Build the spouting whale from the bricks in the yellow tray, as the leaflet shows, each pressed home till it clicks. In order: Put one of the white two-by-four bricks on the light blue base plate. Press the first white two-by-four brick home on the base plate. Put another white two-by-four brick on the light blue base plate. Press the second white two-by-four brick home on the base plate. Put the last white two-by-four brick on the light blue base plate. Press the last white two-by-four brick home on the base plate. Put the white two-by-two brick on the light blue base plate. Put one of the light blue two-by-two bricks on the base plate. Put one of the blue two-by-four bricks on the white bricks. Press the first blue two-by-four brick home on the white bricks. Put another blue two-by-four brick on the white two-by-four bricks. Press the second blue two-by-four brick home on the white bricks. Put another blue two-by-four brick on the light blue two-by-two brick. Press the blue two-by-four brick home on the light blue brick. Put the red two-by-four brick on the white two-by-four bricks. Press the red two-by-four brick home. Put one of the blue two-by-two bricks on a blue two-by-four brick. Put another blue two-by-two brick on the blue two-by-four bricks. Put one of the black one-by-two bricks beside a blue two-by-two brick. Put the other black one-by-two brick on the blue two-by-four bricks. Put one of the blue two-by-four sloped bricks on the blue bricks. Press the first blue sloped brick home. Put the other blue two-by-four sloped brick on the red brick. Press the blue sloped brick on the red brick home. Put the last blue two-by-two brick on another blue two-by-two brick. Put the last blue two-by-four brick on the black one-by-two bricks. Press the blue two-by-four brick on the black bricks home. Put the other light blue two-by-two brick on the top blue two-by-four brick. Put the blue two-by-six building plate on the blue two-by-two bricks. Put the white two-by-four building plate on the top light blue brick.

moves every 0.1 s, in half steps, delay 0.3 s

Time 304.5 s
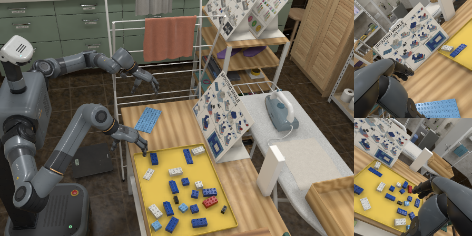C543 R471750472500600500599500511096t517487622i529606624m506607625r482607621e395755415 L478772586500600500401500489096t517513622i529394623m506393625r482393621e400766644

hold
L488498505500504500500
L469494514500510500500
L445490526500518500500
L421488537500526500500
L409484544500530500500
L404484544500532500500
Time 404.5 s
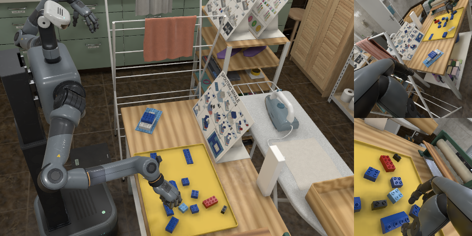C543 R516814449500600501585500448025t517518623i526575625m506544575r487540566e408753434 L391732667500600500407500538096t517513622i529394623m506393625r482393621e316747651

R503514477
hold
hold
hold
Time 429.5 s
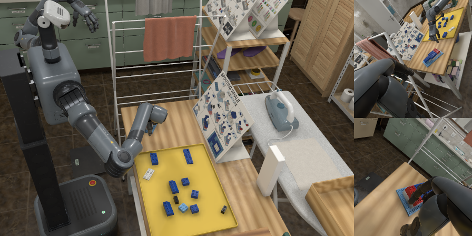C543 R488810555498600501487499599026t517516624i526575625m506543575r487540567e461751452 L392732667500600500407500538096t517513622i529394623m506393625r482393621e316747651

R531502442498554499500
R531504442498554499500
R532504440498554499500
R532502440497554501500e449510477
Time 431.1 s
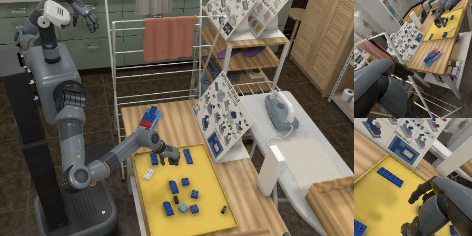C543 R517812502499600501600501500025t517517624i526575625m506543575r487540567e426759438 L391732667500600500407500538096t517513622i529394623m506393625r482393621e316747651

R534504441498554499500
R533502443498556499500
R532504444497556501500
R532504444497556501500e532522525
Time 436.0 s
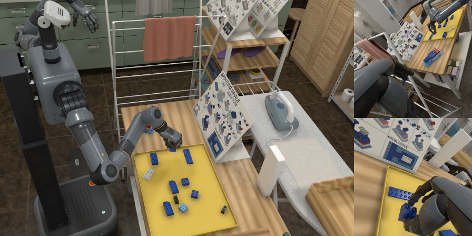C543 R514811542500600499600499492013t516527623i525568624m506544564r487542557e450776462 L391732667500600500407500538096t517513622i529394623m506393625r482393621e316747651

R466494606502450501500e533504545
R466494606503450499500e535502551
R466496606501452498500
R466496604500452500500
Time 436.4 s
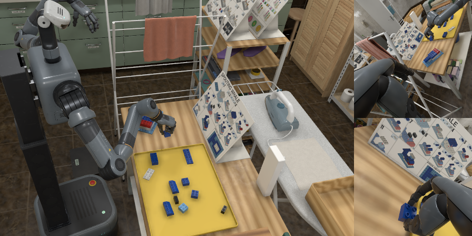C543 R508810562500600499597500525013t516527623i525568624m506544564r487542557e457777472 L391732667500600500407500538096t517513622i529394623m506393625r482393621e316747651

R466494604502450501500
R466494604502450501500
R466496604502452501500
R468500600502454501500e531484569
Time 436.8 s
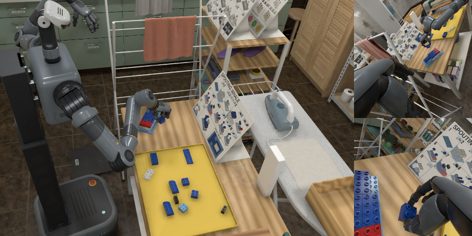C543 R500809585501600499581500559013t516527623i525568624m506544564r487542557e465777485 L391732667500600500407500538096t517513622i529394623m506393625r482393621e316747651

R476508580502464501500
R485514553502476501500
R492510525502488501500
hold
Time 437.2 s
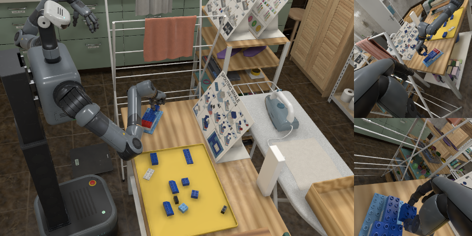C543 R493809608501600499555500584013t516527623i525568624m506544564r487542557e471774499 L391732667500600500407500538096t517513622i529394623m506393625r482393621e316747651

hold
hold
hold
hold
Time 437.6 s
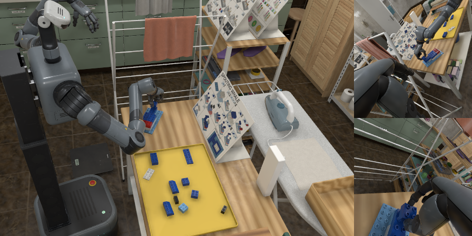C543 R491811612501600500548500588013t516527623i525568624m506544564r487542557e471774501 L391732667500600500407500538096t517513622i529394623m506393625r482393621e316747651

R502500501t505518495m500501499r500501500
hold
hold
hold
R500506500
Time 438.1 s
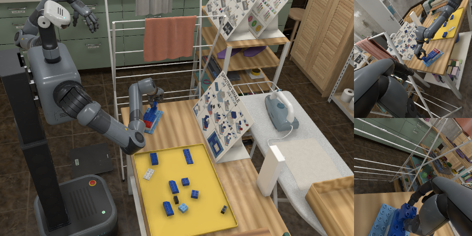C543 R491811612501600500548500588013t517527623i525568624m506545563r486543557e471774501 L391732667500600500407500538096t517513622i529394623m506393625r482393621e316747651

R498512499503502499500
R498512499
R500508500
R500506500
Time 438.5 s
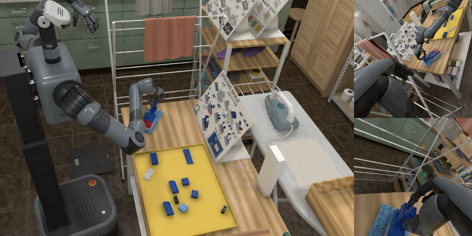C543 R491812613501600501549499587014t517526623i525568624m506545563r486543557e470775501 L391732667500600500407500538096t517513622i529394623m506393625r482393621e316747651

R501508498
R501508498
R501508498
R501512498
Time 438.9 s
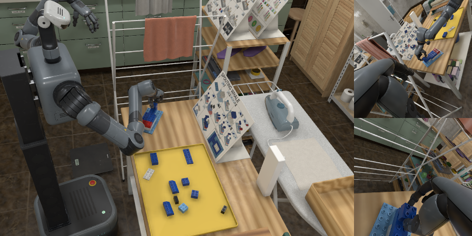C543 R491814613501600501549498587014t517526623i525568624m506545563r486543557e470775501 L391732667500600500407500538096t517513622i529394623m506393625r482393621e316747651

R501514498
hold
hold
R501506498t504520494i498479493
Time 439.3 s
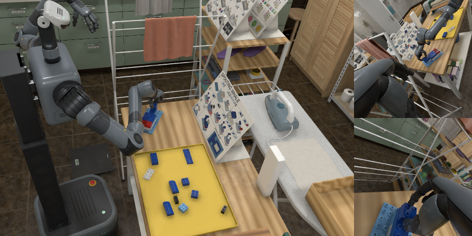C543 R491814613501600502549498587014t517527623i525568624m506545563r486543557e470775501 L391732667500600500407500538096t517513622i529394623m506393625r482393621e316747651

R501498498t504521494
R501498498i498478492
hold
R499500497
R499504497
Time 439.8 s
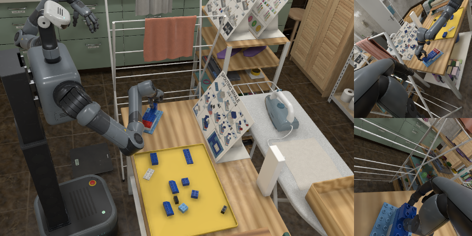C543 R491814613501600501549498587013t517527623i525568624m506545563r486543557e470775501 L392732667500600500407500538096t517513622i529394623m506393625r482393621e316747651

R500506500
R500508500
R500512500
R500516500
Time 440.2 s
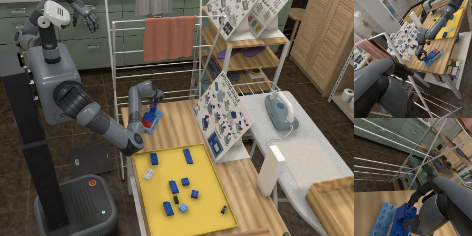C543 R491814612501600501549498587014t517526623i525567624m506545563r486543557e470775501 L391732667500600500407500538096t517513622i529394623m506393625r482393621e316747651

hold
hold
hold
R503514499t505528490i498473489
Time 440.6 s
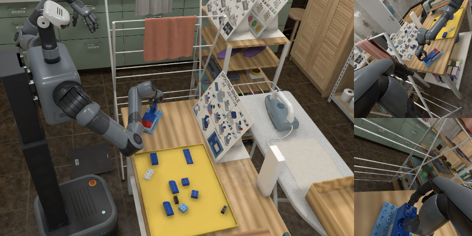C543 R491815612501600502549498587013t517526623i525567624m506545563r486543557e469776501 L391732667500600500407500538096t517513622i529394623m506393625r482393621e316747651

R503516499t505529489i497472488
R500520500i498471488
R500524500
R501524498
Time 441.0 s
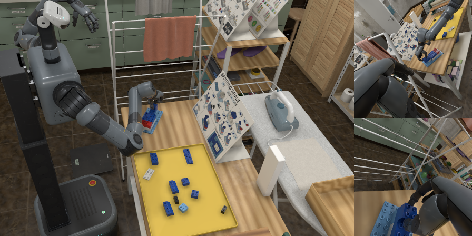C543 R491815612501600502549498587013t517527623i525567624m506545563r486543557e469776501 L391732667500600500407500538096t517513622i529394623m506393625r482393621e316747651

Rt504530490i498472489
R501524498497498501500
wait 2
R501512498t503523493i498479492
R501502498t501508498i499492498
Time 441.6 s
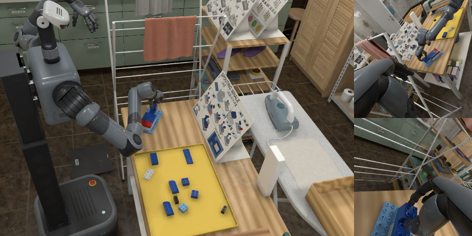C543 R491816612502600502549497587013t516527623i525567624m506545563r486543557e469776501 L391732667500600500407500538096t517513622i529394623m506393625r482393621e316747651

R502500501t500499500i500499500
R500496500i500499500
R501476498t500500499i500501500
R505456489500502500500t500499500i500501500
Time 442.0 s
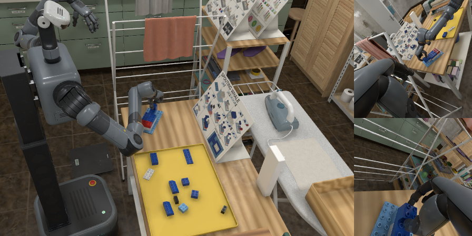C543 R491815612501600501549498587015t516525623i525568624m506545563r486543557e469776501 L392732667500600500407500538096t517513622i529394623m506393625r482393621e316747651

R518458455500512500500t500496500i500505500m500500501
R529476418500520500500t500493500m500499505r500498504e498492432
R537490398500524500500t501495500m500498507r500497506e489490414 L502500496
R539498394499526502500i500502500m500499507r500498507
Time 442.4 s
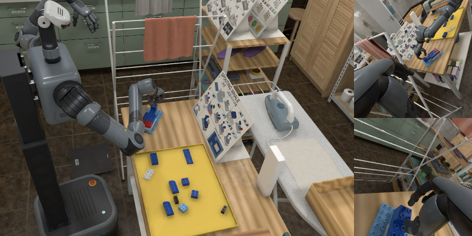C543 R493808608501600501552498585018t516523623i526570625m506545563r486543557e470774497 L391732667500600500407500538096t517513622i529394623m506393625r482393621e316747651

R536502395499526502500t501499501m500500506r500499506
R537504398500524500500m500500504
R537506398498524499500m500500503r500500502 L496500503
R537506398497526501500 L497500501
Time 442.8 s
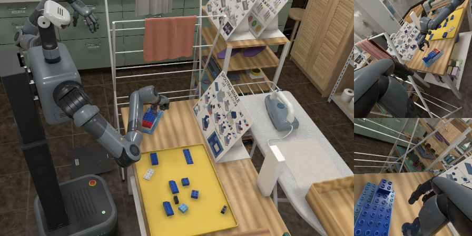C543 R502807582501600502569498572025t517518623i526575625m506544573r487540565e466772478 L392732667500600500407500538096t517513622i529394623m506393625r482393621e316747651

R538508396499526502500
R538508396499524502500e467466432
R537508398499524502500e468462438
R538508396498526499500e466464443
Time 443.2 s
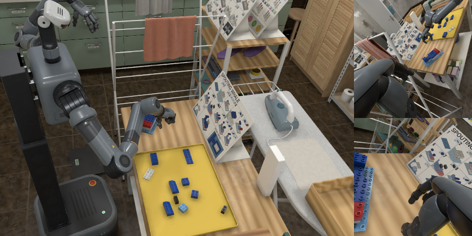C543 R509808562501600501580499559025t517518624i526575625m506544575r487540566e458768462 L391732667500600500407500538096t517513622i529394623m506393625r482393621e316747651

R538508396498526499500
R537508398498526499500
R538508396499526502500
R538508396499526502500
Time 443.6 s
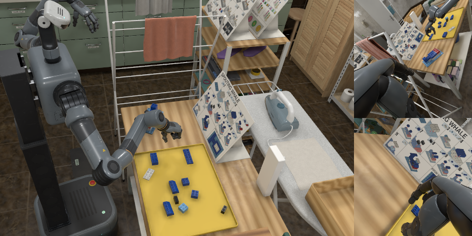C543 R518810536501600501591499541025t517518624i526575625m506544575r487540566e450760448 L391732667500600500407500538096t517513622i529394623m506393625r482393621e316747651

R537508398498526499500
R537508398498524499500
R538510396498524499500
R535512401498524499500e480482486
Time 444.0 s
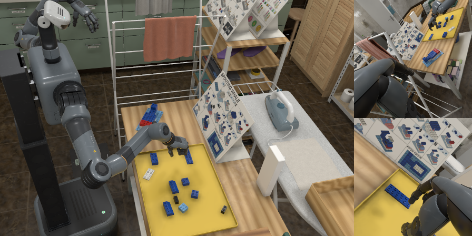C543 R527812513500600501598500522025t517518624i526575625m506544575r487540566e443753441 L391732667500600500407500538096t517513622i529394623m506393625r482393621e316747651

R527518424499520502500
R518522451499512502500
R507516477498506499500
hold
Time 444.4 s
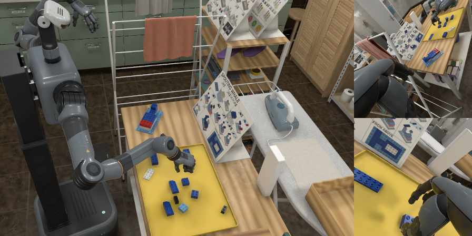C543 R533815494499600501600501506025t517518624i526575625m506544575r487540566e438750438 L391732667500600500407500538096t517513622i529394623m506393625r482393621e316747651

L500500500
hold
hold
hold
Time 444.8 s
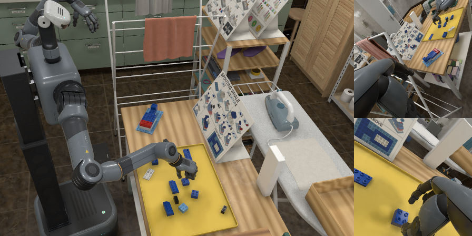C543 R534816493500600500600500505025t517518624i526575625m506544575r487540566e438750438 L391732667500600500407500538096t517513622i529394623m506393625r482393621e316747651

R498512499
R496524500500498500500
R498528499
R500526500t500503500i500498500
R500524500t500505500i500496500
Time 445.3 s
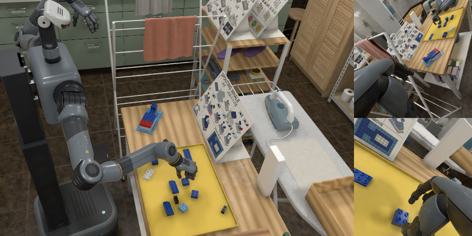C543 R534818492500600500600500505025t517518624i526575625m506544575r487540566e437752438 L391732667500600500407500538096t517513622i529394623m506393625r482393621e316747651

R500520500t500505500
R500512500t500505500i500496500
R500506500t500504500i500496500
Rt500504500i500496500
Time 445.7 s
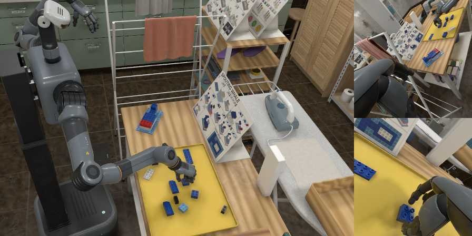C543 R534824492500600500600500506019t517522624i526571625m506544575r487540566e437755439 L392732667500600500407500538096t517513622i529394623m506393625r482393621e316747651

Rt500501500i500500501
Rt501508498i500494498m500500499r500500499
Rt502515496i499486496m500500497r500500497
R500498500t502519495i499482494
R500478500m500500497r500500497
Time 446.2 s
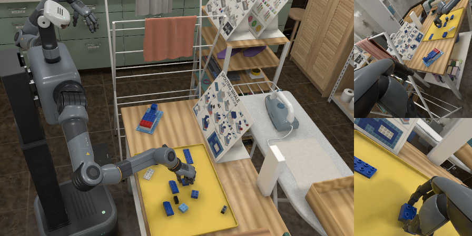C543 R534825492500600500600500506016t517525624i526570625m506544575r487540566e437756440 L391732667500600500407500538096t517513622i529394623m506393625r482393621e316747651

R497456505500498500500t503518495i499481494m500500497r500500497
R482450536500490500500m500500497r500500497
R465456567500480500500m500500497r500500497e510476494
R457468586500474500500e514484498
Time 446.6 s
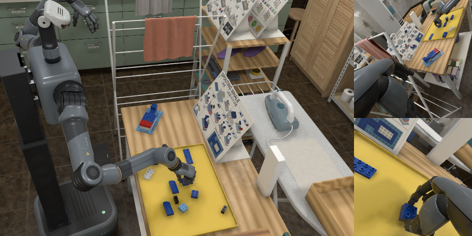C543 R534822493500600500600500506013t515527623i525568624m506544571r487540563e437753438 L392732667500600500407500538096t517513622i529394623m506393625r482393621e316747651

R453480595502472501500m500500497r500501497
R452486597502472501500
R451486594500472500500t505518495m500500497
R451486594500470500500r500501499
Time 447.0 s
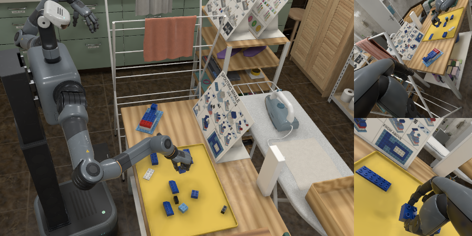C543 R526813508501600500598499521012t515527623i525568624m506544568r487540559e440750438 L391732667500600500407500538096t517513622i529394623m506393625r482393621e316747651

R450486596502470501500
R452486597502470501500m500501499r500501499
R452486597500472500500
R450486596500472500500e540526540
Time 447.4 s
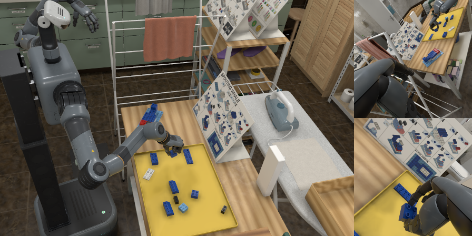C543 R515810529501600500591499542013t516527623i525568624m506544564r487542557e445755443 L391732667500600500407500538096t517513622i529394623m506393625r482393621e316747651

R451486594502470501500
R452488597502470501500
R452490597502472501500
R450492596500472500500
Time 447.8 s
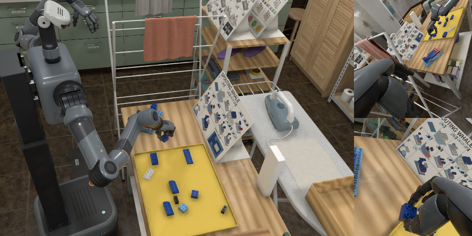C543 R504807550501600500579499561013t516527623i525568624m506545564r486542556e454761452 L392732667500600500407500538096t517513622i529394623m506393625r482393621e316747651

R450496596500470500500
R451504594502472501500
R454510589502474501500
R467522562500480500500
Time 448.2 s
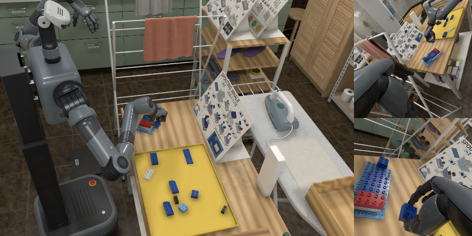C543 R492806575501600500561500579013t516527623i525568624m506545564r486542556e462769467 L391732667500600500407500538096t517513622i529394623m506393625r482393621e316747651

R483532534502488501500
R493522514
R497508501
hold
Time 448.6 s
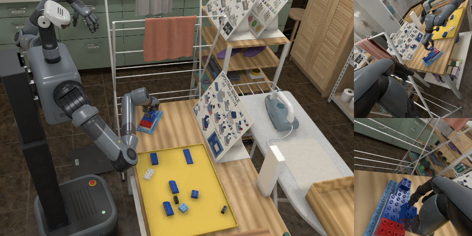C543 R485810589501600500548500587013t516527623i525568624m506545564r486542556e465774478 L391733667500600500407500538096t517513622i529394623m506393625r482393621e316747651

hold
R501506498500502500500
R500512496500504500500
R497512496500504500500
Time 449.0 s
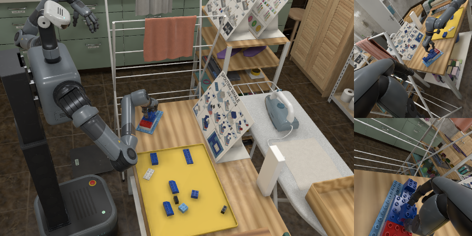C543 R484811590500600501548499588013t516527623i525568624m506545564r486542556e465774478 L391732667500600500407500538096t517513622i529394623m506393625r482393621e316747651

R499510497
R500508500
R500506500
R500506500
